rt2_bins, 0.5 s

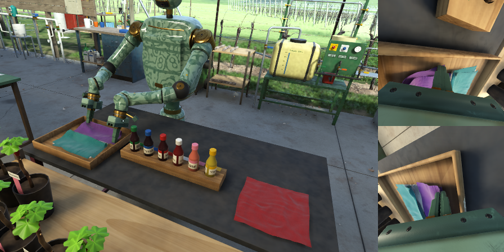R 534 -180 44, 41 7 -91, -90 -14 -42, 2. L 562 57 24, 42 6 -90, 90 12 43, 0. Base. Camera 1207 890 666, -75 -46 -48, -55 83 5

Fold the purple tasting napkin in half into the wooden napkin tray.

0 128 128 128 128 128 128 255 135 128 128 128 128 128 255 128 128 128
